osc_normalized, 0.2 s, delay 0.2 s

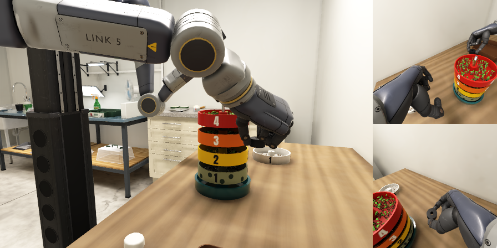R 570 -116 165, -18 56 -81, 95 31 0, 13, tips 15 27 124, 15 66 125, 6 45 63, -10 42 56, -22 42 51. L 461 158 212, -3 -40 -92, -99 15 -3, 30, tips 16 -16 107, 16 -78 108, 6 -44 74, -10 -40 66, -22 -39 60. Base. Camera 605 -563 268, -38 91 -16, 92 38 -1

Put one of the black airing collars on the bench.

[0.050, -0.055, -0.245, 0.000, 0.000, 0.000, 1.00, 0.000, 0.000, 0.000, 0.000, 0.000, 0.000, 0.000, 0.000, 0.000, 0.000, 0.000, 0.000, 0.000, 0.000, 0.000, 0.015, -0.252, 0.036, -0.029, 0.009, 0.065, 0.39, 0.000, 0.000, 0.000, 0.000, 0.000, 0.000, 0.000, 0.000, 0.000, 0.000, 0.000, 0.000, 0.000, 0.000, 0.000, 0.000, 0.000, 0.000]
